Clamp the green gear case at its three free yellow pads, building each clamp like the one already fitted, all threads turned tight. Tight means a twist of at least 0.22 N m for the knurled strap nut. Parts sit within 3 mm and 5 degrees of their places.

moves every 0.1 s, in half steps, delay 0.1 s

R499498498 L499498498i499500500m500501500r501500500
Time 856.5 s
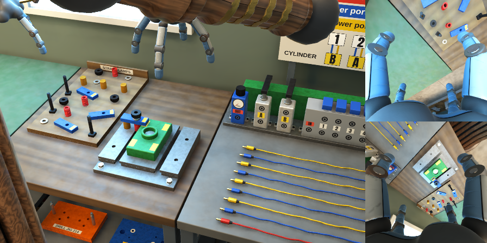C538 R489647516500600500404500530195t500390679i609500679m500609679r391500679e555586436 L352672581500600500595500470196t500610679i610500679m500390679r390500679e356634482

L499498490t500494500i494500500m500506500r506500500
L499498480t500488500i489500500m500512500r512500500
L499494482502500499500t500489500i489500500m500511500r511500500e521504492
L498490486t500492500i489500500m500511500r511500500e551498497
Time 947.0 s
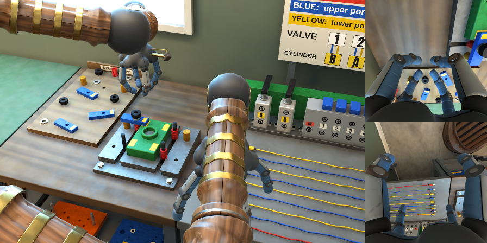C538 R517685413500600500466500594195t500390679i609500679m500609679r391500679e493624312 L456714578500600500540500408038t500529678i529500679m500472678r472500678e463611479

L436512585500502500500e472520588
L440512578e469518585
L448512568e469516570
L461514550e475512548
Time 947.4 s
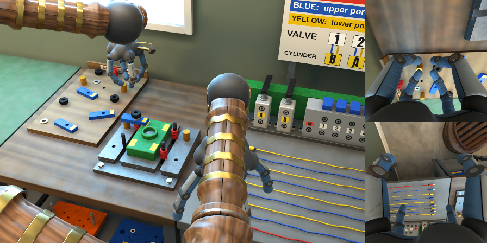C538 R517685413500600500466500594195t500390679i609500679m500609679r391500679e493624312 L442717596500600499539499408038t500529678i529500679m500472678r472500678e457615499

L476514527
L489510511
hold
L498498499
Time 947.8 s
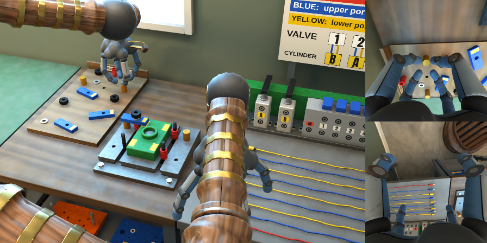C538 R517685414500600500466500594195t500390679i609500679m500609679r391500679e493624312 L436721604500600499539499408038t500529678i529500679m500472678r472500678e452617507

L497496497502500499500
L498498499
hold
hold
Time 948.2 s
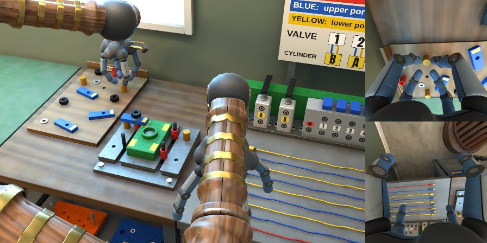C538 R517685413500600500466500594195t500390679i609500679m500609679r391500679e493624312 L436721604500600500539500408038t500529678i529500679m500472678r472500678e453617506

hold
L501498496
hold
L499496496
hold
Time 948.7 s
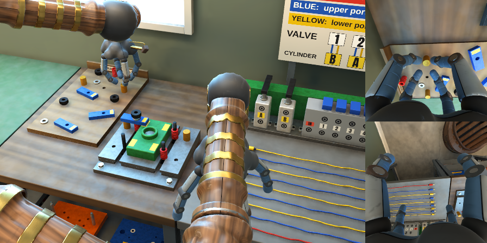C538 R517685414500600500466500594195t500390679i609500679m500609679r391500679e493624312 L437721604500600500539500408038t500529678i529500679m500472678r472500678e453617506

hold
L498508499
L498520499
L498528499
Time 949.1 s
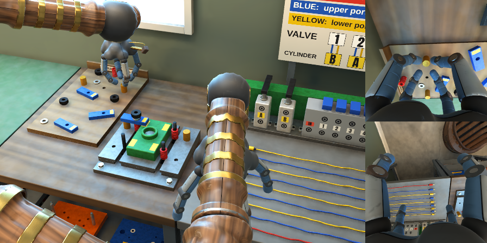C538 R517685413500600500466500594195t500390679i609500679m500609679r391500679e493624312 L437722604500600500539500408038t500529678i529500679m500472678r472500678e453618506

L498528499
L498522499
L498514499
hold
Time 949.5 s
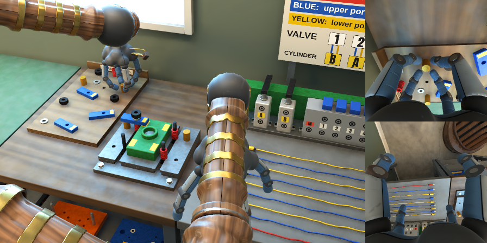C538 R517685414500600500466500594195t500390679i609500679m500609679r391500679e493624312 L437728604500600500539500408038t500529678i529500679m500472678r472500678e451621507

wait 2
L499498498
Lt500498500i498500500m500501500r502500500
Lt500496500i495500500m500504500r504500500
Lr504500500
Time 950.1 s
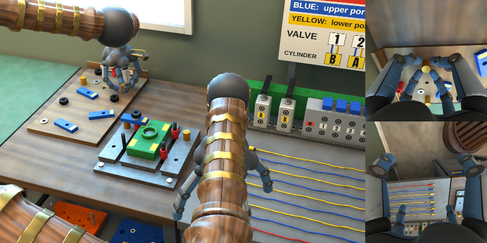C538 R517685414500600500466500594195t500390679i609500679m500609679r391500679e493624312 L437728604500600500539500408036t500528678i528500679m500472678r472500679e451622507

Lt500496500i495500500m500504500r504500500
Lt500496500i495500500m500504500r504500500
Lt500496500i495500500m500504500r505500500
Lt500496500i495500500m500504500r505500500
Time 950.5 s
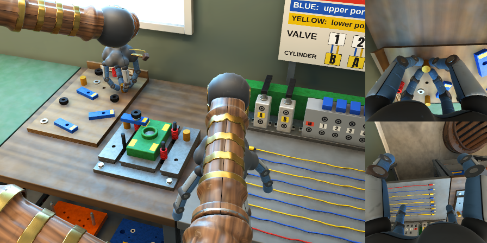C538 R517685414500600500466500594195t500390679i609500679m500609679r391500679e493624312 L437728604500600500539500408026t500523678i522500679m500477678r477500679e451622507

Lt500496500i494500500m500504500r505500500
Lt500501500i500500499m500504500r500500499
Lt500497498i494500496m500505497r506500496
Lt500491495i485500491m500512492r514500492
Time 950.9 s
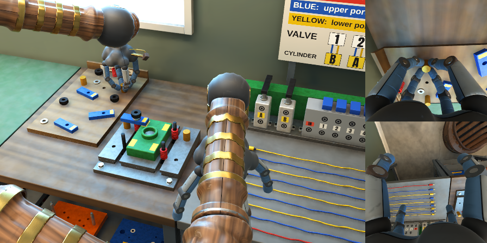C538 R517685413500600500466500594195t500390679i609500679m500609679r391500679e493624312 L437728604500600500539500408022t500521679i520500680m500480679r479500679e451622507

Lt500486492i478500487m500519488r521500488
L498494499t500486492i478500487m500519489r521500488
L498482499
L499464496e510480497
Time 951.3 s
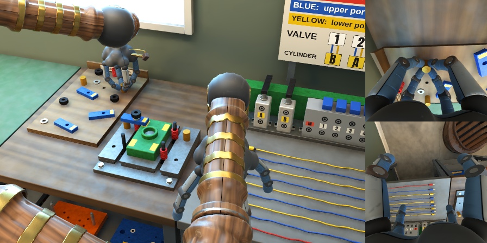C538 R517685414500600500466500594195t500390679i609500679m500609679r391500679e493624312 L437728604500600500539500408018t500519678i518500678m499481677r481500678e451622507

L503438487i479501488m501519489e520464489
L510418475e528458472
L522420449e535460445
L532436425502500499500e538468417
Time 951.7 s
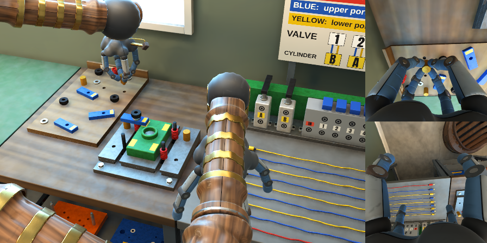C538 R517685414500600500466500594195t500390679i609500679m500609679r391500679e493624312 L438714600500600501539501408018t500519678i518500678m499482677r481500678e455615503

L540460409504500499500e534478404
L542480402e527488398
L544490399502498499500e520492395
L544492401504498499500e515490393
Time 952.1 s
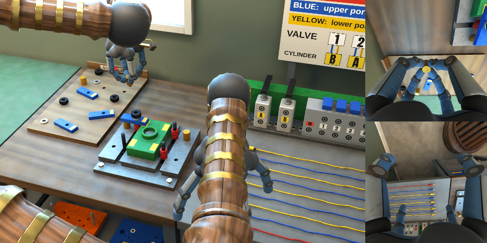C538 R517685413500600500466500594195t500390679i609500679m500609679r391500679e493624312 L447707581501600503539503408018t500519678i518500678m499482677r481500678e463609482

L542494402504498499500e509488394
L542494402504500499500e503486396
L542492402504500499500
L542492402503498497500
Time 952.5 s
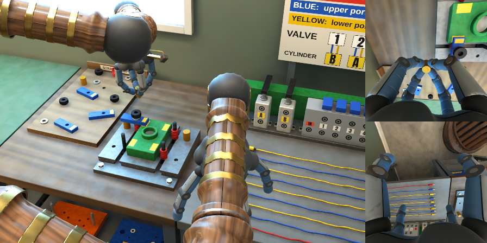C538 R517685413500600500466500594195t500390679i609500679m500609679r391500679e493624312 L458706559502600507540506408018t500519678i518500678m499482677r481500678e465606458

L544492401e486486402
L543494404502498499500e483480403
L541494404504498499500e477482407
L543492404504500499500e473480406
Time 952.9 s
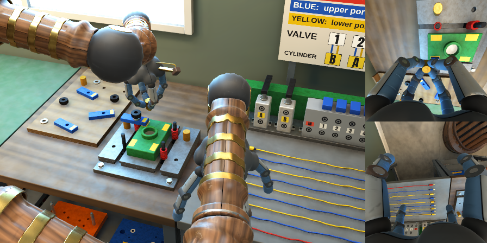C538 R517685413500600500466500594195t500390679i609500679m500609679r391500679e493624312 L468704538504599510542508409018t500519678i518500678m499482677r481500678e462603434

L542492402504500499500i479502488m502518489r521499488e468482409
L543494404503500497500e465482416
L543496404503498497500e462482421
L541502406e460490426
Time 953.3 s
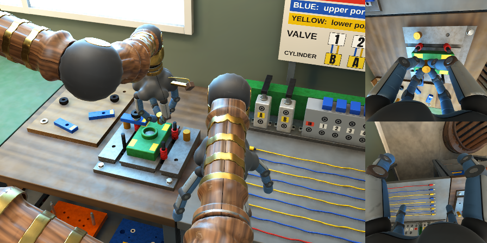C538 R517685413500600500466500594195t500390679i609500679m500609679r391500679e493624312 L478703516505599514542511410018t500519678i518500678m500482677r481500678e455598413

L537522414502500499500e464504443
L533546423502500499500e468518457
L522562449e477532477
L510562475499500498500e489538497
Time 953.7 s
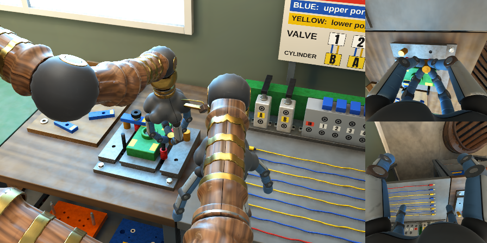C538 R517685413500600500466500594195t500390679i609500679m500609679r391500679e493624313 L487710498505599516543512410018t500519678i518500678m500482677r481500678e447599399

L500550492e498530507
L498530501e503518510
L498512501e502510506
Le501506504
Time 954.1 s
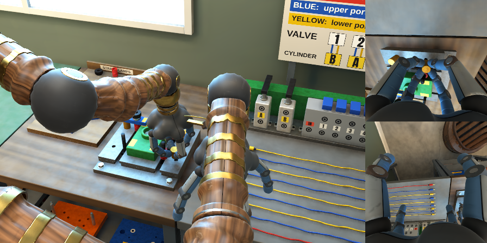C538 R517685413500600500466500594195t500390679i609500679m500609679r391500679e493624313 L487720496505599516543512411018t500519678i518500678m500482677r481500678e445605399

hold
hold
hold
hold
L495498503
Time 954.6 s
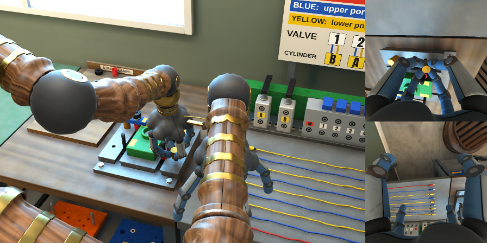C538 R517685413500600500466500594195t500390679i609500679m500609679r391500679e493624312 L487720496506599516543512410018t500519678i518500678m500482677r481500678e445605399

L495498505
L497498505502500499500
hold
hold
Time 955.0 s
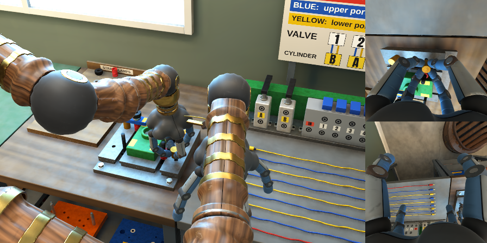C538 R517685413500600500466500594195t500390679i609500679m500609679r391500679e493624313 L487720497506598517543513411018t500519678i518500678m500482677r481500678e445606399

L499504502
L499510504
L499512504
L498508501
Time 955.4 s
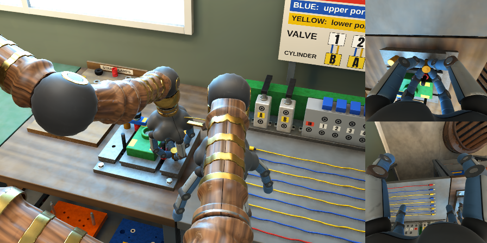C538 R517685413500600500466500594195t500390679i609500679m500609679r391500679e493624312 L487721497506598517543513411018t500519678i518500678m500482677r481500678e445607399

hold
L496500499498500501500t500486492i479503488m502518490r520500489
L497500503490500503500
L500498508483500505500e538484550
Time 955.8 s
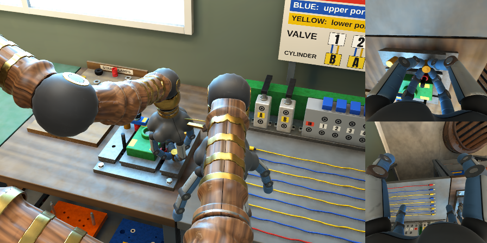C538 R517685413500600500466500594195t500390679i609500679m500609679r391500679e493624312 L488722497505599515543512410018t500519678i519500678m500482677r481500678e445607400

L501500512477500508500e546482564
L501504512477500508500e540492564
L500506508e524500543
L499508502496500501500
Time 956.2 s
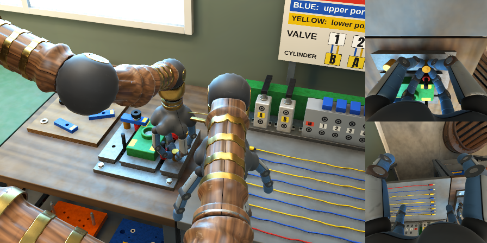C538 R517685413500600500466500594195t500390679i609500679m500609679r391500679e493624313 L488723499500600501543500410018t500519678i519501678m500482677r481500678e453604411

L496506499
hold
hold
hold
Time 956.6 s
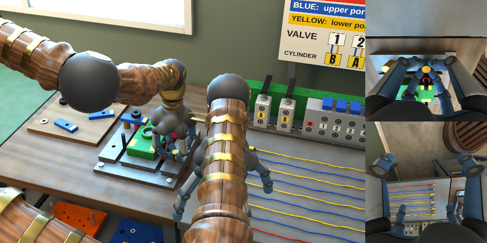C538 R517685413500600500466500594195t500390679i609500679m500609679r391500679e493624312 L488724498500600500543500410018t500519678i519501678m500482677r481500678e454605413

Lt500493496i489501494m500509495r510500495
Lt500499500i499500500m500501500r501500500
Lt500501500i501500500m500499500r499500500
L498504501t500501500i501500500m500499500r499500500
Lt500502499i502500499m500498499r498500499
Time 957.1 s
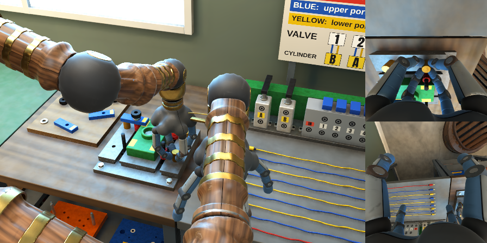C538 R517685413500600500466500594195t500390679i609500679m500609679r391500679e493624313 L488724498500600500543500410021t500521678i520501679m500480678r480500679e454605413

Lt500503499i502500499m500497499r498500499
Lt500506500i507500500m500494500r493500500
Lm500494501
Lt500503501
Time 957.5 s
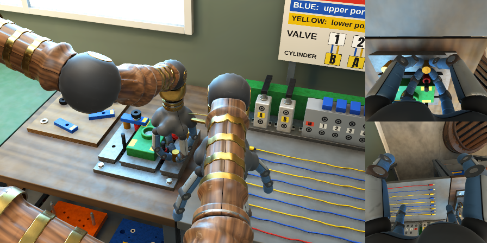C538 R517685413500600500466500594195t500390679i609500679m500609679r391500679e493624312 L488725498500600500543500410028t500525677i523501678m500477677r477500678e454605413

Lm500498501
hold
hold
L496494501
L496484501
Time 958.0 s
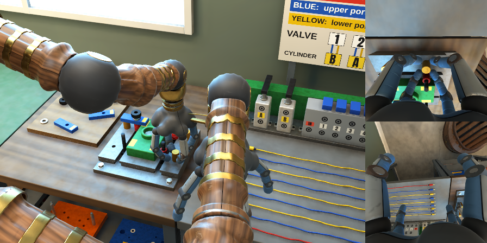C538 R517685413500600500466500594195t500390679i609500679m500609679r391500679e493624312 L488725498500600500543500410036t500528678i528501679m500473679r472500678e454605413

L498466501
L498444501
L498434501
L497440503e505462497
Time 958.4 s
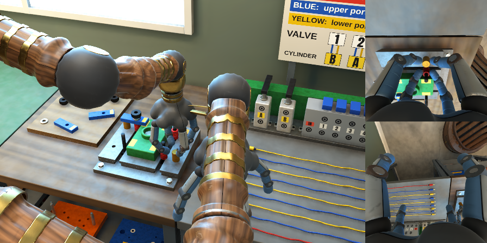C538 R517685413500600500466500594195t500390679i609500679m500609679r391500679e493624312 L488716498501600500542500409036t500528678i528501679m500473679r472500678e454601411

L497452503
L499468502
L498484501
hold
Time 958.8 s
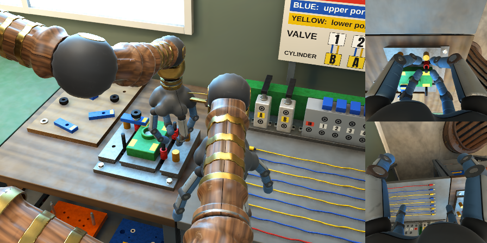C538 R517685413500600500466500594195t500390679i609500679m500609679r391500679e493624312 L488707498500600500543500410036t500528678i528501679m500473679r472500678e454594409

hold
L496498501
hold
Lt500513500i502499500m500507500r498500501
Lm500515493
Lt500514500m500515492
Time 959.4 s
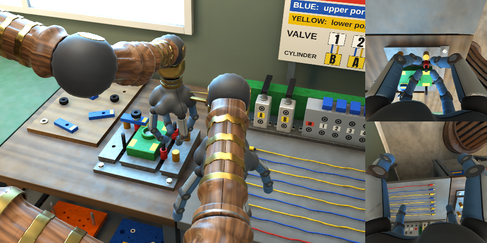C538 R517685413500600500466500594195t500390679i609500679m500609679r391500679e493624312 L488706498500600500543500410038t500531679i528500679m500474679r472500678e454594409

Lm500514492
Lm500514491
Lm500513490
Lm500513490
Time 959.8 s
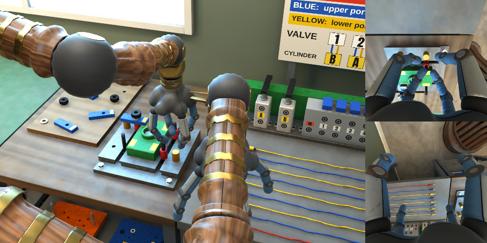C538 R517685413500600500466500594195t500390679i609500679m500609679r391500679e493624312 L488706498500600500543500410032t500545679i530500679m500493669r470500679e454594409

Lm500512489
Lm500511489
Lm500511488
Lm500510488
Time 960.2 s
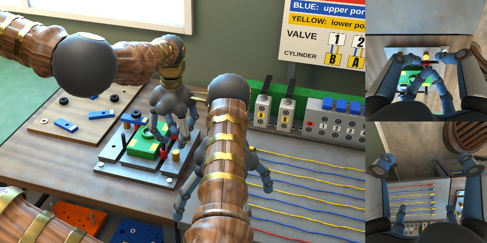C538 R517685413500600500466500594195t500390679i609500679m500609679r391500679e493624312 L488706498500600500543500410017t500545679i530500679m500508655r470500679e454594409

Lm500509488
Lm500509487
Lm500508487
Lm500507487
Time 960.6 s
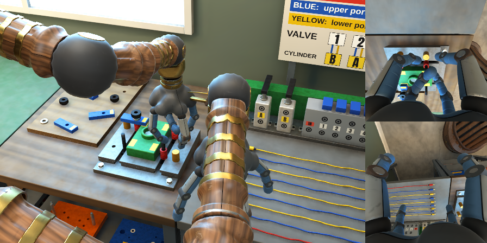C538 R517685413500600500466500594195t500390679i609500679m500609679r391500679e493624312 L488706498500600500543500410005t500545679i530500679m500520640r470500679e454594409

Lm500504490
L498498501m500502492
Lm500501493
Lm500500494
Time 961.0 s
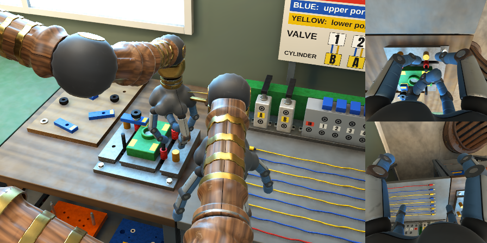C538 R517685413500600500466500594195t500390679i609500679m500609679r391500679e493624312 L488706498500600500543500410000t500545679i530500679m500527626r470500679e454594409

Lm500500494
L497498503m500500494
L494490508m500499494
L489480520m500499495
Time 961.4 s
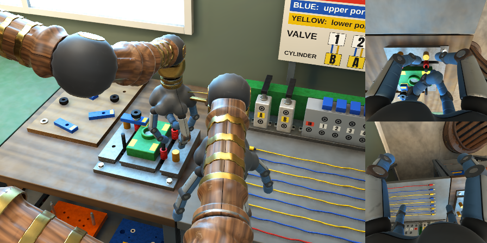C538 R517685413500600500466500594195t500390679i609500679m500609679r391500679e493624312 L488706498500600500543500410000t500545679i530500679m500527619r470500679e454594409

L475480548500504500500
L462488576501508502500e527506553
L454498593502512501500e527518561
L453504597504514501500e526524568
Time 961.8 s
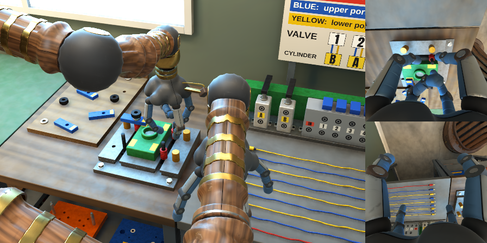C538 R517685413500600500466500594195t500390679i609500679m500609679r391500679e493624312 L483703508500600501540501408000t500545679i530500679m500526614r470500679e457593415

L452508598505516503500
L452508598505516503500
L453506595506518500500
L451508596506518500500e513532573
